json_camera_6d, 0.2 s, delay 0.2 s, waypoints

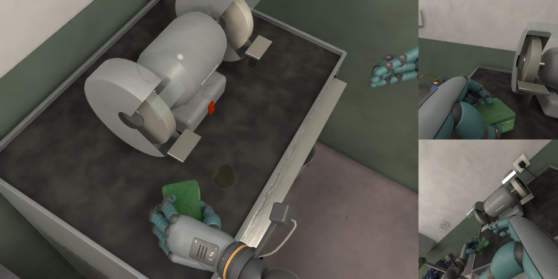R 311 -73 598, -67 67 -31, -73 -55 40, 96, tips 15 -12 123, 21 106 124, 4 106 125, -13 107 122, -28 104 102. L -43 111 668, -22 -31 93, 94 18 28, 39, tips 17 -17 125, 21 -68 125, 4 -74 125, -13 -69 122, -28 -69 109. Camera 700, 7 -51 -86
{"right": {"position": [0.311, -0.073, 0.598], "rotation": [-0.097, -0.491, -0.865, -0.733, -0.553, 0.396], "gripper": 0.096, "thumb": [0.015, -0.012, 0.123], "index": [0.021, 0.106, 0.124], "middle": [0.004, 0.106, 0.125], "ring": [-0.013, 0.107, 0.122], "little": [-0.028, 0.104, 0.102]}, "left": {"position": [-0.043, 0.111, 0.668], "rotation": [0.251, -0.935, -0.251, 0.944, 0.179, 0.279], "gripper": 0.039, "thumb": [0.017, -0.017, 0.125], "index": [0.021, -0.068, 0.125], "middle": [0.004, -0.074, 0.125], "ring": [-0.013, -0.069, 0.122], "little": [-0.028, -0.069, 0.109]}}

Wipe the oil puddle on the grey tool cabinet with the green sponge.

{"right": {"position": [0.311, -0.073, 0.598], "rotation": [-0.096, -0.491, -0.866, -0.732, -0.554, 0.395], "gripper": 0.096, "thumb": [0.015, -0.012, 0.123], "index": [0.021, 0.106, 0.124], "middle": [0.004, 0.106, 0.125], "ring": [-0.013, 0.107, 0.122], "little": [-0.028, 0.104, 0.102]}, "left": {"position": [-0.019, 0.104, 0.679], "rotation": [0.297, -0.920, -0.256, 0.941, 0.236, 0.243], "gripper": 0.025, "thumb": [0.016, -0.021, 0.125], "index": [0.021, -0.068, 0.125], "middle": [0.004, -0.071, 0.125], "ring": [-0.013, -0.065, 0.121], "little": [-0.027, -0.067, 0.109]}}
